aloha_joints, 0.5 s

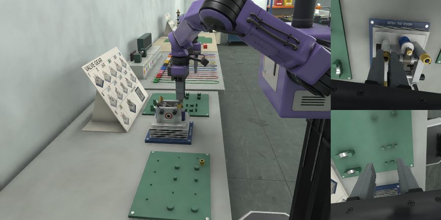R joints 150 65 38 124 -39 -99 -10, 407 -278 173, 0 -1 -100, -100 4 0, 40. L joints 125 6 61 95 -32 -79 87, 436 -44 135, 0 0 -100, 15 99 0, 12. Torso joints 700. Base. Camera 379 941 496, 11 -91 -39, -99 -11 -3
[2.175, 0.097, 1.066, 1.654, -0.566, -1.375, 1.510, 0.13, 2.623, 1.133, 0.658, 2.171, -0.676, -1.733, -0.178, 0.43, 0.700, 0.000, 0.000, 0.000]

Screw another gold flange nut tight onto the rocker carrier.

[1.924, 0.202, 1.320, 1.658, -0.741, -1.643, 0.409, 0.08, 2.627, 1.130, 0.660, 2.172, -0.671, -1.736, -0.174, 0.43, 0.699, 0.000, 0.000, 0.000]
